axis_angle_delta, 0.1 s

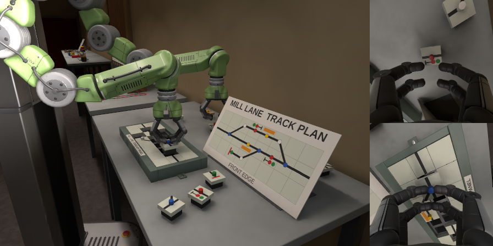R 391 -122 71, 0 0 -100, -100 -2 0, 6, tips 18 -11 131, 18 11 131, -18 6 130, -18 -6 130. L 580 107 67, 0 0 -100, 100 -9 0, 24, tips 18 20 130, 18 -20 130, -18 -19 130, -18 19 130. Base. Camera 429 -902 423, 2 94 -34, 100 -3 -2

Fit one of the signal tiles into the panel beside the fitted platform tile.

right position: 0.0 0.0 -0.7; rotation: -0.04 -0.12 0.99 1.5; gripper: 0.0; thumb: 0.0 0.6 -0.3; index: 0.0 -1.0 -0.6; middle: 0.0 -0.7 -0.4; ring: 0.0 0.8 -0.4
left position: 0.0 0.3 -1.6; gripper: 2.3; thumb: 0.0 -0.2 0.0; index: 0.0 0.1 0.0; middle: 0.0 0.1 0.0; ring: 0.0 -0.1 0.0
base: 0.0 0.0 0.0
